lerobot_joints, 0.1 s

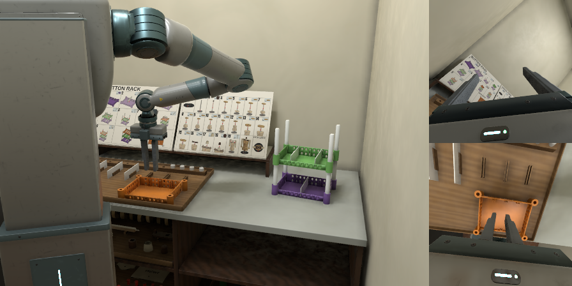R joints 59 53 -96 127 -126 78 -72, 414 -258 108, 3 -2 -100, -50 -87 0, 26. L joints -8 21 -24 121 -17 9 92, 525 67 347, 75 -56 37, -57 -25 78, 128. Torso joints 831. Base. Camera -1023 -166 624, 93 -22 -28, -23 -97 0
{"right_j1.pos": 59.2, "right_j2.pos": 53.4, "right_j3.pos": -96.1, "right_j4.pos": 126.7, "right_j5.pos": -126.1, "right_j6.pos": 78.2, "right_j7.pos": -71.7, "right_grip.pos": 20, "left_j1.pos": -8.3, "left_j2.pos": 20.8, "left_j3.pos": -23.8, "left_j4.pos": 121.5, "left_j5.pos": -17.5, "left_j6.pos": 8.7, "left_j7.pos": 91.8, "left_grip.pos": 100, "t1.pos": 830.9, "forward.pos": 0.0, "left.pos": 0.0, "turn_left.pos": 0.0}

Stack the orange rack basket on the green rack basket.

{"right_j1.pos": 58.1, "right_j2.pos": 45.3, "right_j3.pos": -96.1, "right_j4.pos": 121.3, "right_j5.pos": -125.6, "right_j6.pos": 78.6, "right_j7.pos": -69.2, "right_grip.pos": 20, "left_j1.pos": -8.4, "left_j2.pos": 20.8, "left_j3.pos": -23.8, "left_j4.pos": 121.4, "left_j5.pos": -17.5, "left_j6.pos": 8.9, "left_j7.pos": 91.8, "left_grip.pos": 100, "t1.pos": 831.2, "forward.pos": 0.0, "left.pos": -0.1, "turn_left.pos": 0.0}
